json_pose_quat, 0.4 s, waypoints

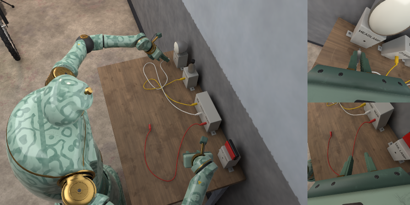R 537 -149 146, 13 59 -80, 97 -22 0, 34. L 636 469 54, 67 -13 -73, 8 -97 24, 11. Base. Camera 241 -530 1226, 17 52 -84, 95 -30 0
{"right": {"position": [0.537, -0.149, 0.146], "rotation": [0.199, -0.742, -0.590, -0.248], "gripper": 0.034}, "left": {"position": [0.636, 0.469, 0.054], "rotation": [0.100, 0.927, 0.083, 0.351], "gripper": 0.011}, "base": [0.000, 0.000, 0.000]}

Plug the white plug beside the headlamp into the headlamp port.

{"left": {"position": [0.643, 0.464, 0.055], "rotation": [0.152, 0.914, 0.060, 0.372], "gripper": 0.000}}
